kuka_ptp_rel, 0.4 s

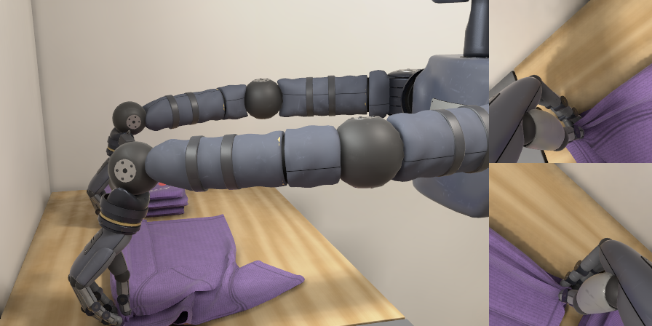R joints 88 25 -95 37 -91 67 -167, 722 -291 824, -31 0 -95, 95 -1 -31, 0, tips 14 37 125, 19 53 126, 3 50 125, -12 47 121, -25 47 108. L joints 89 10 -98 35 88 -67 25, 727 141 825, -31 0 -95, -95 1 31, 1, tips 16 -37 126, 22 -52 126, 8 -53 127, -13 -47 121, -27 -49 109. Torso joints 577. Base. Camera 704 925 1226, -21 -95 -23, -98 22 -2

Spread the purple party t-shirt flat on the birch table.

R: PTP_REL {A1 0.02, A2 -0.09, A3 -0.02, A4 0.02, A5 -0.07, A6 -0.01, A7 0.13}
R: SET_thumb({thumb_x -0.7, thumb_y -4.4, thumb_z 2.3})
R: SET_index({index_x -0.1, index_y 2.5, index_z 0.8})
R: SET_middle({middle_x 0.6, middle_y 1.7, middle_z 0.5})
L: PTP_REL {A1 -0.03, A2 0.21, A3 -0.01, A4 0.29, A5 -0.04, A6 0.10, A7 0.10}
L: GRIP(0.0)
